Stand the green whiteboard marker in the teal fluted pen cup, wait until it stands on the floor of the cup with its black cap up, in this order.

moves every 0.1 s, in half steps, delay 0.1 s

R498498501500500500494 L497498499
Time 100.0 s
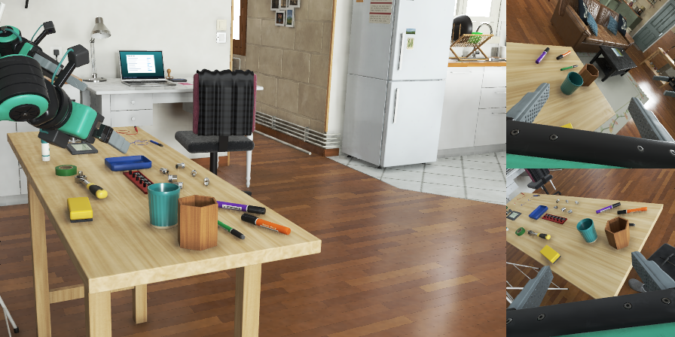C515 R437556498526548584591516462110e335545423 L393545609585533459474457413110e273554582

R507498512499496498500
R522498528498488497488
R542500549495478496500 L500500500
R559498567494470494489
R568498578494466494500e647520524
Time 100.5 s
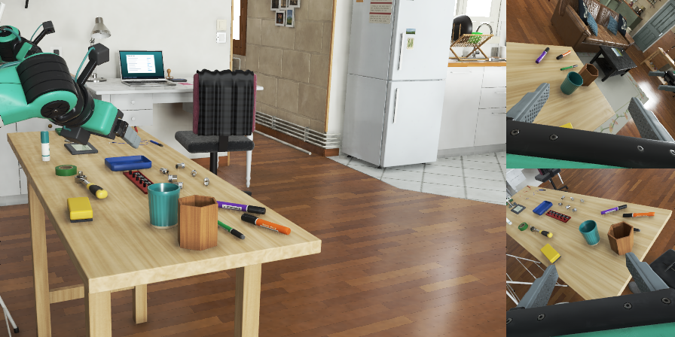C515 R445556508515550585596512476083e353548423 L393545609585533459474457413110e273554582

R570496581494466494490e649514539
R567496581491466494500e645506546
R564496580491466494490e640496554
R566496579493466493500e635488564 L496498500
R568496578493466493489e628480573
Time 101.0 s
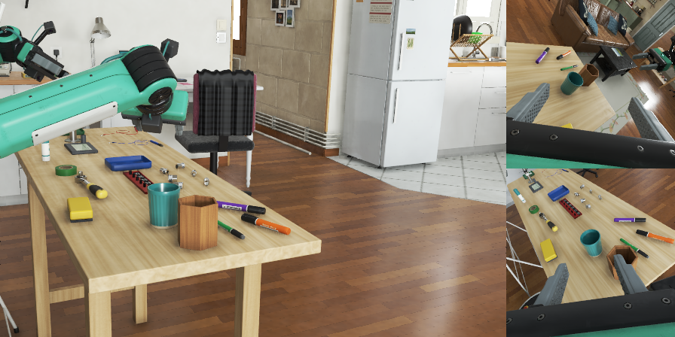C515 R461556527493555583600507503063e384550433 L393545609585534459474457413110e273554582

R568496578493464493500e622472582
R568496578493464493492e616462588
R568496578493466493500e610452594
R567496576493466493500e604444598
R567496576493466493500e598432604
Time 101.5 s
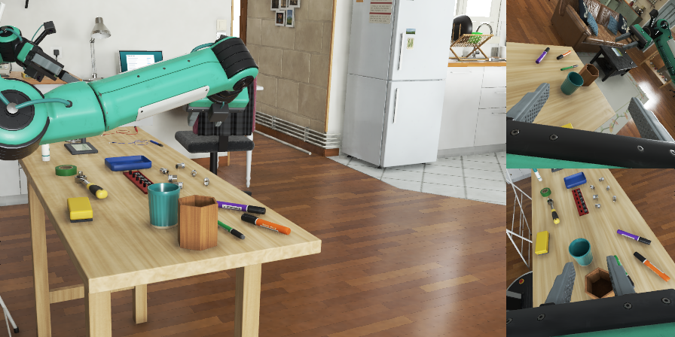C515 R482555550469561572592502538044e422538460 L393545609585534459474457413110e272554582

R566496575493468493500e592420610
R555496562493474493500
R540498546494480494500
R523498526497488495500
R508496509
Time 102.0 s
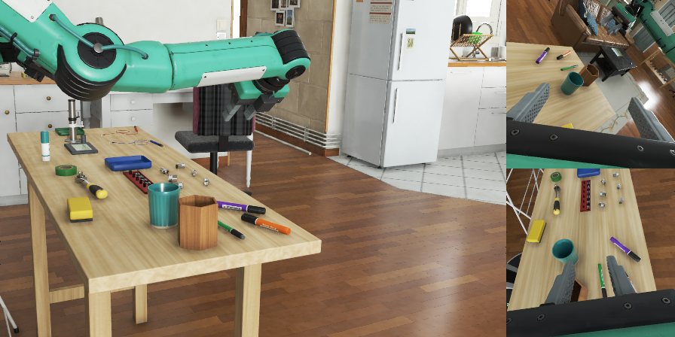C515 R496555565457567561582500558044e439520482 L393545610585533459474457413110e272554582

hold
R497498499500500500500
hold
R498498501
hold
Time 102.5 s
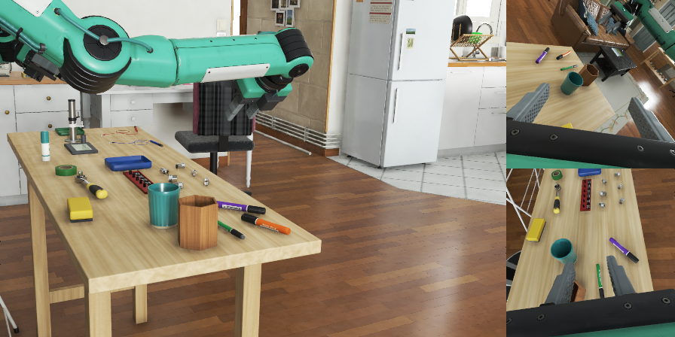C515 R496555565457567561581500558044e439520483 L393545609585533459474457413110e272554582

hold
hold
R495496496
hold
R496496498
hold
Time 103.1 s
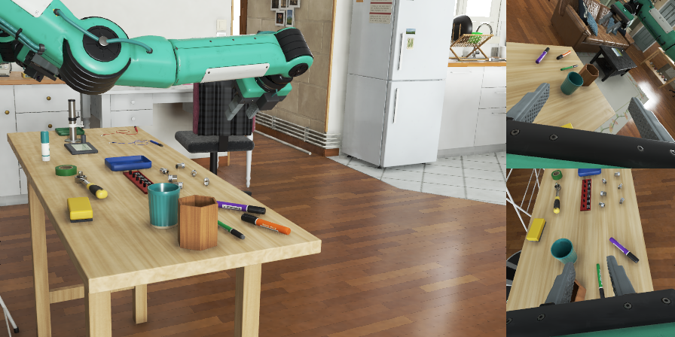C515 R495555564457567561581500558044e439520482 L393545609585533459474457413110e272554582

hold
hold
R497504499 L497504499
R497514499e500514504 L497514499e504516502
R497524499e500528504 L499526498e504532502
R497536499e502538503 L499536498e505542504
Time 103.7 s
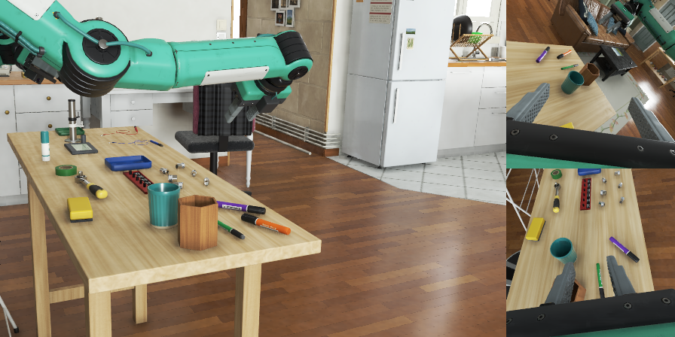C515 R495558564457567561581500558044e439523482 L393548609585533459474457413110e272557582

R499544498e502540503 L499544498e503544501
R499554498e500542504 L497554499e502544499
R497548499e500542504 L497548499e503544501
R497544499e500540504 L497544499e503544501
R497542499e502540503 L497544499e504544502
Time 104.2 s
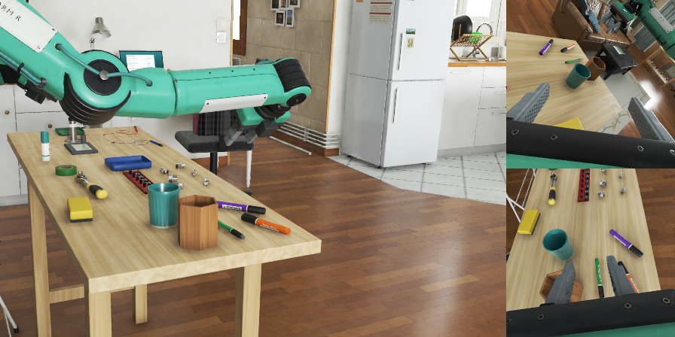C515 R495570564457567561581500558044e439533483 L393560609585533458474457413110e272566582

R497542499e502542503 L497544499e502544503
R497538499e501542502 L499540498e503546505
R497538499e502542503 L499540498e505546504
R499544498e502542503 L497544499e504546502
R499544498e502542503 L497544499e503546501
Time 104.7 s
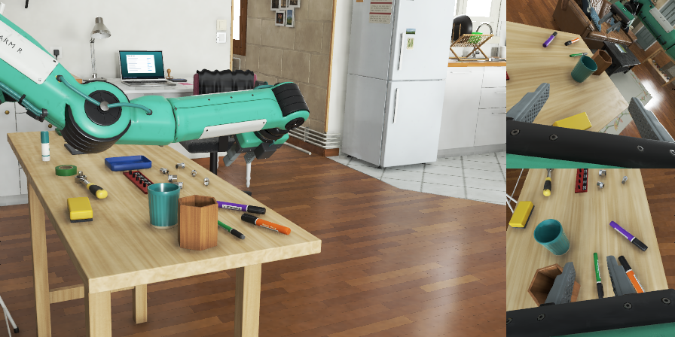C515 R495583564457567561581500558044e439547483 L393573609585533458474457413110e272580582

R497542499e502542503 L497542499e504546502
R497540499e502542503 L500542500e504546502
R497542499e500542504 L500542500e504544502
R497540499e502540503 L497540499e504544502
R497540499e501540502 L497540499e501544502
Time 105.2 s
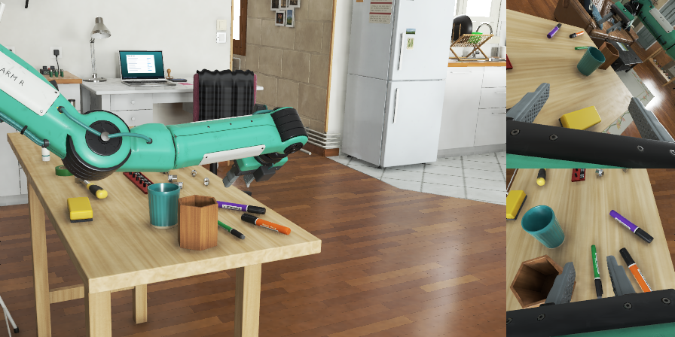C515 R495593564457567561581500558044e439556483 L393583609585533459474457413110e272590582

R499538498e501540502 L497540499e502544503
R499534498e502540503 L499536498e505544504
R497524499e501534502 L499524498e506540506
R497510499e501518502 L499512498e505524504
hold
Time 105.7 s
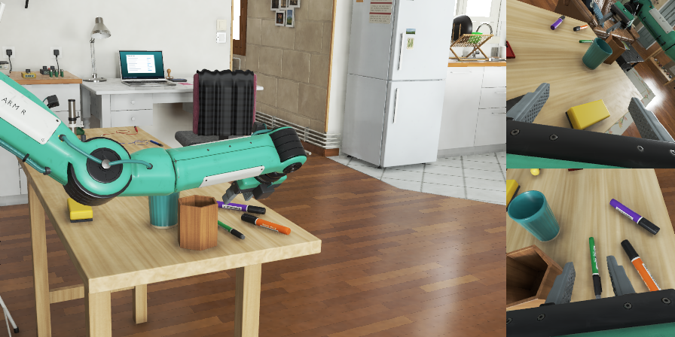C515 R495602564457567561581500558044e439568482 L393592609585533458474457413110e272602582

hold
L497500499
hold
R497500499500500500496
R498512501
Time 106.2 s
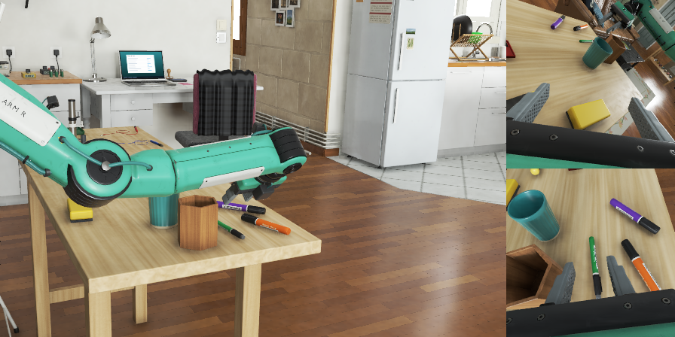C515 R495602564457567561581500558040e439568482 L393592609585533458474457413110e272602582

R495530503500502500495
R493548507
R492560510500502500500
R492558510
R492550510499502498500
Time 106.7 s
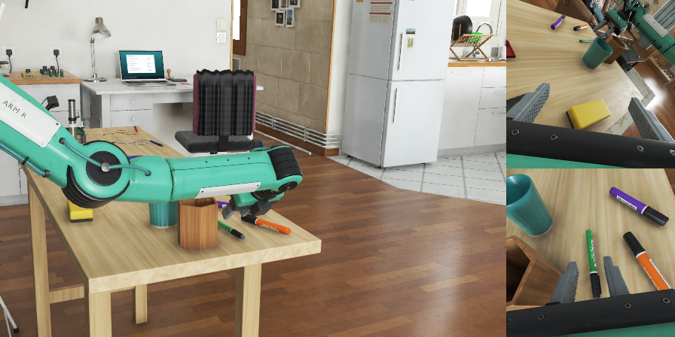C515 R494613566457567561582500557035e438569484 L393593609585533459474457413110e272602582

R491538508
R492526505
R495516503
R497510502
hold
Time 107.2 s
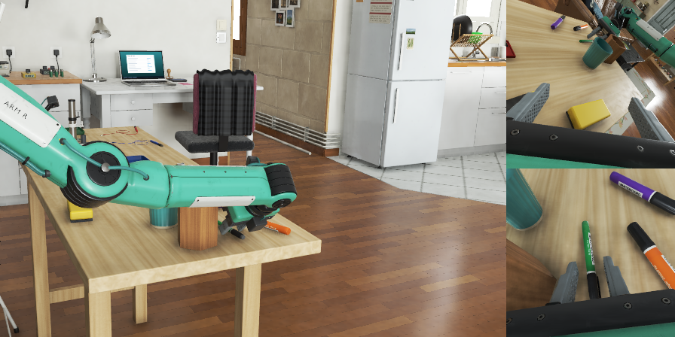C515 R493621568458567561582500557035e436570488 L393592609585533459474457413110e272602582

R497504499
R497504499500500500465
hold
hold
hold
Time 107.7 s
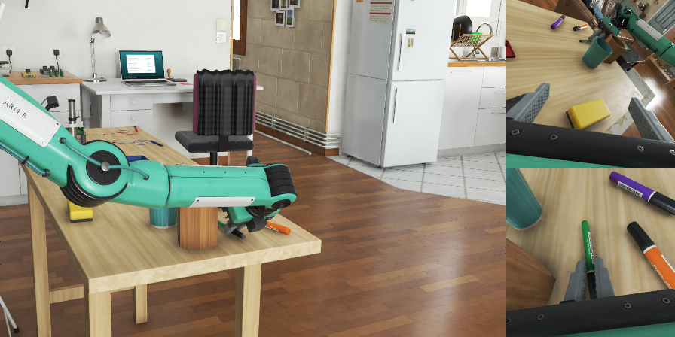C515 R493621568458567561582500557012e437569488 L393593609585533458474457413110e272602582

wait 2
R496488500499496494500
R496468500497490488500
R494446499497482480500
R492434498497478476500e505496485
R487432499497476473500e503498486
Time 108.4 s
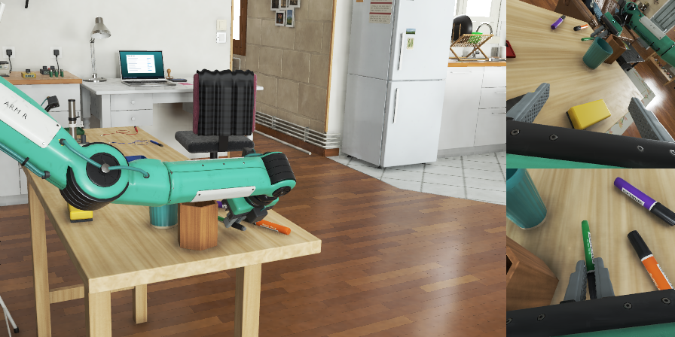C515 R493616568460571557578494562012e437570485 L393593609585533458474457413110e272602582

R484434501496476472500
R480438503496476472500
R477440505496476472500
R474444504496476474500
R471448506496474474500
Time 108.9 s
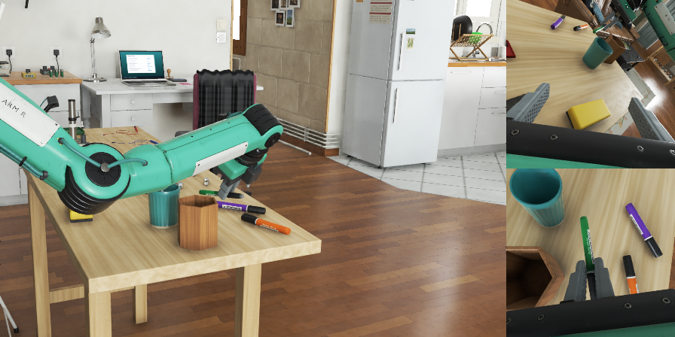C515 R488598569470584546557477579012e439569479 L393593609585533458474457413110e272602582

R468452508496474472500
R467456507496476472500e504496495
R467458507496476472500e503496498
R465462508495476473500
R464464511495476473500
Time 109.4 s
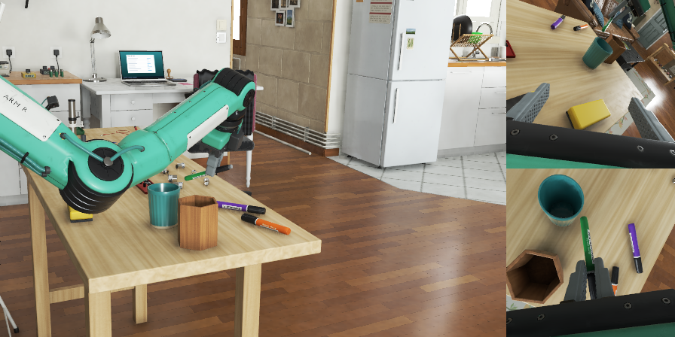C515 R479586571484592537531469590012e440567477 L393593609585533458474457413110e272602582

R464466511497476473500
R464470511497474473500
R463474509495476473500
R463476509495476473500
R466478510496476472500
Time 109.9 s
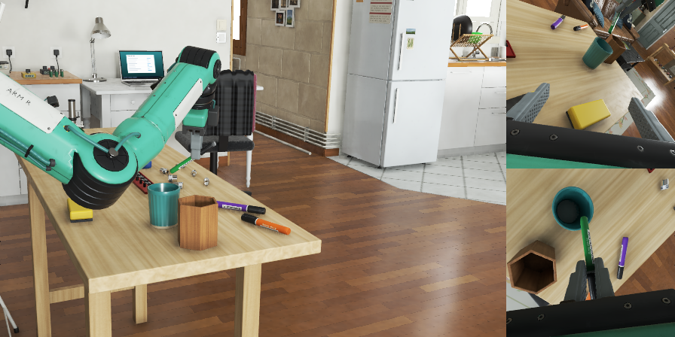C515 R470579574500595531502469595012e442564476 L393593609585533458474457413110e272602582

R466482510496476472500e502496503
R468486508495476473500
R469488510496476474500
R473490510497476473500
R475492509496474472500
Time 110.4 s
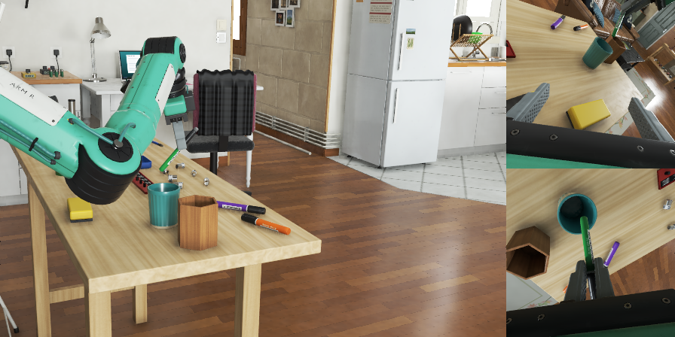C515 R462575577518594529474476594012e443562477 L393593609585533458474457413110e272602582

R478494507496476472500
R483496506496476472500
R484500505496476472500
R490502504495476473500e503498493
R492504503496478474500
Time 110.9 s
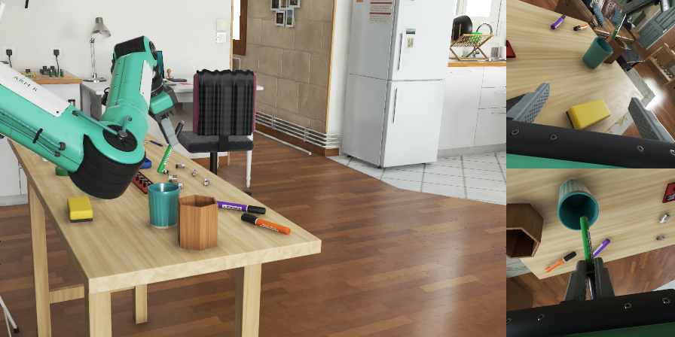C515 R457575579534589531451488586012e445560475 L393593609585533458474457413110e272602582

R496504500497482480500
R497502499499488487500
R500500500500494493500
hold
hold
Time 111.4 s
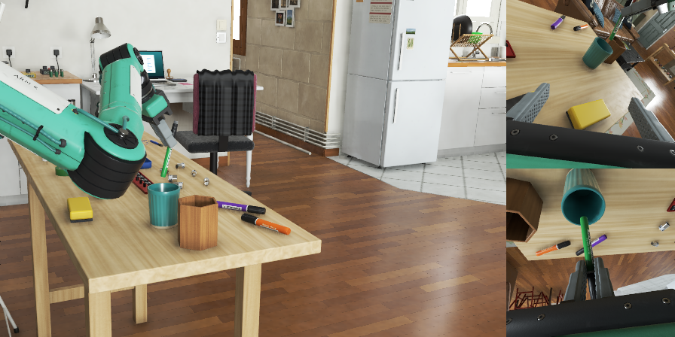C515 R457576580543583534438499579012e446559473 L393593609585533459474457413110e272602582

R499498498500500500500
R496502498
R496522498504500495500
R496546498507500489500
R495566496510500486500
R493574497512500485500e468544468
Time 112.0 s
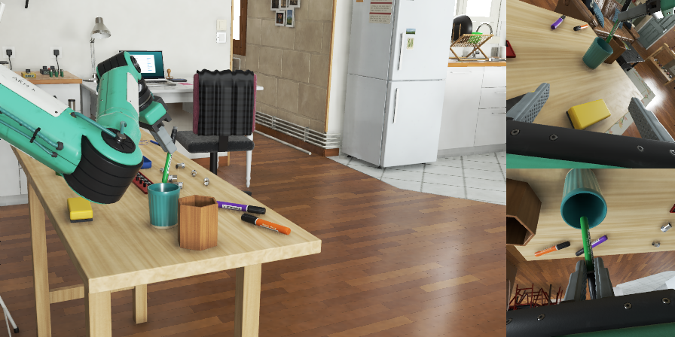C515 R457582579547580537438500579012e443563469 L393593609585533458474457413110e272602582

R495572496510500489500
R495566496506500494500
R496552498
R496540498e504494495
R496526498e512482497
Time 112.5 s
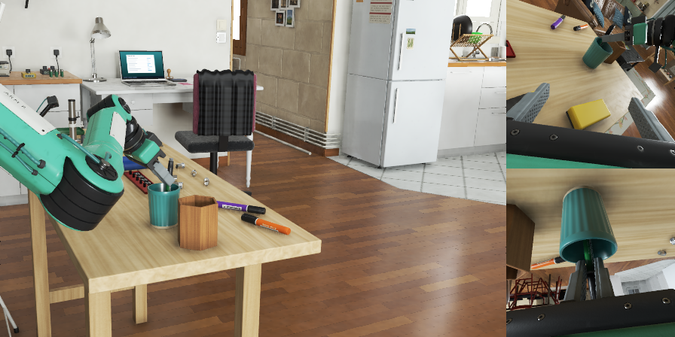C515 R456599579552575541438499579012e438570465 L393593609585533459474457413110e272602582

R498518497e512484500
Re507492500
hold
hold
hold
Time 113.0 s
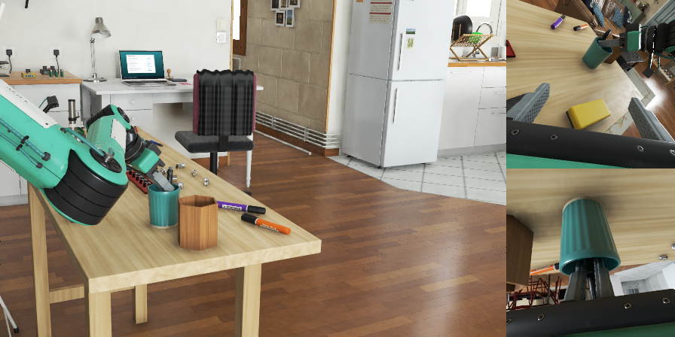C515 R456603579552574542438499579012e440567464 L393593609585533459474457413110e272602582

R499502498497500499512
hold
hold
hold
R492486495
R484466489
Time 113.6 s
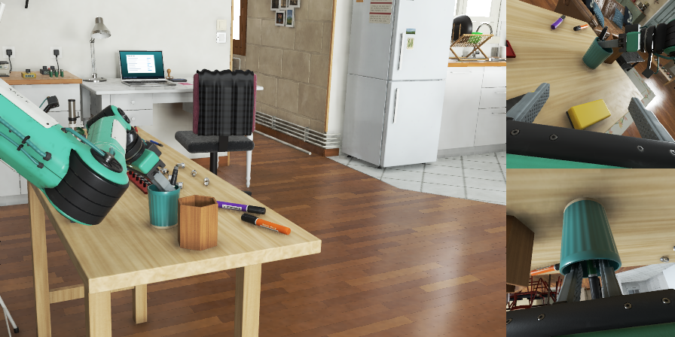C515 R456603579553575541438500579024e440567464 L393593609585533458474457413110e272602582

R476442480500500500540
R470422474500500500540
R466412472500500500540
R464410473500500500540e513478499
R469420477500500500536
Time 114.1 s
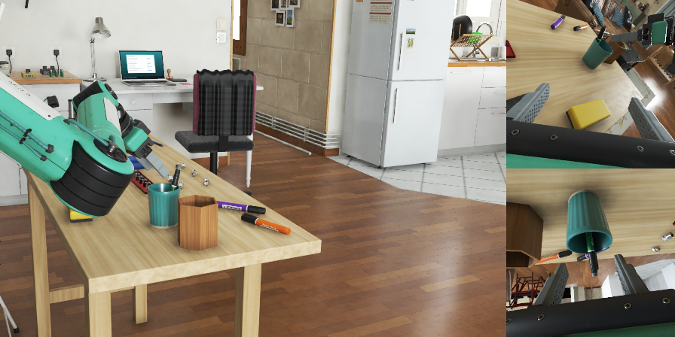C515 R449588574552575541438500579074e443562462 L393593609585533458474457413110e272602582

R476438480
R484458486
hold
R497494499
hold
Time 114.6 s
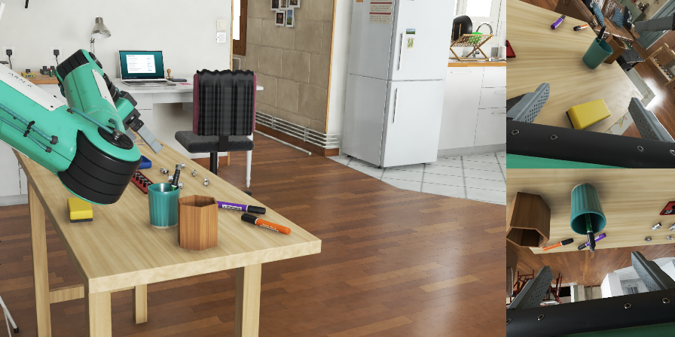C515 R444574570552575541438500579110e446558463 L393593609585533458474457413110e272602582

hold
hold
hold
R500500500
hold
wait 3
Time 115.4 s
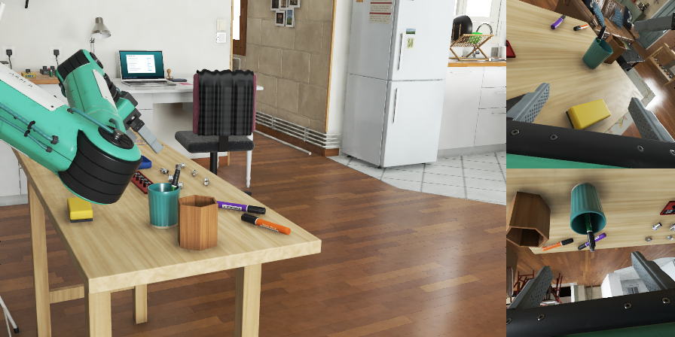C515 R444574570552575541438500579110e446558463 L393593609585533459474457413110e272602582

hold
hold
hold
hold
hold
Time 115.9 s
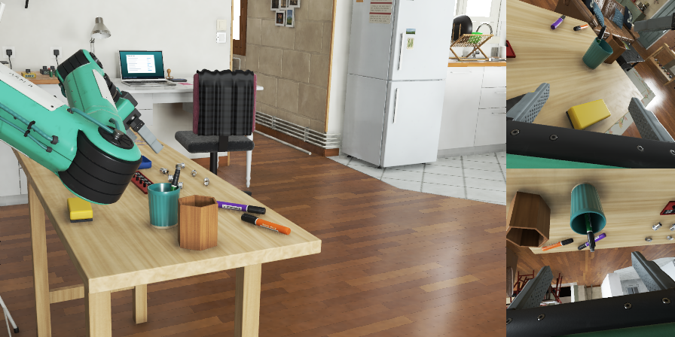C515 R444574570552575541438500579110e446558463 L393593609585533458474457413110e272602582

hold
hold
hold
hold
hold
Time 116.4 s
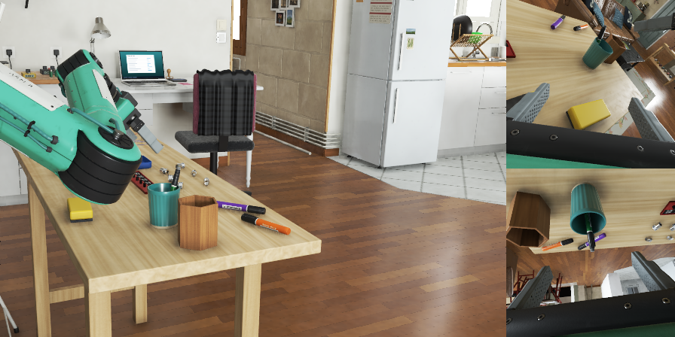C515 R444574570552575541438500579110e446558463 L393593609585533458474457413110e272602582

hold
hold
hold
hold
hold
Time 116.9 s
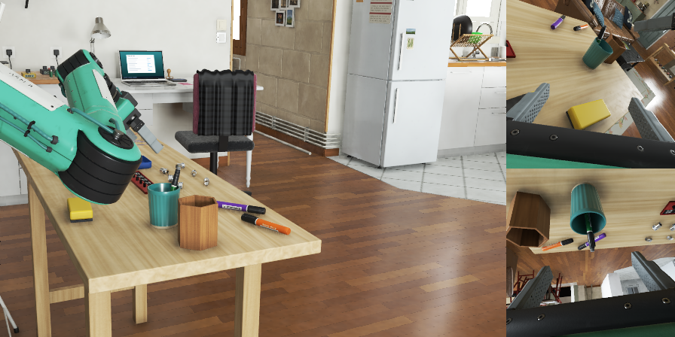C515 R444574570552575541438500579110e446558463 L393593609585533458474457413110e272602582

done
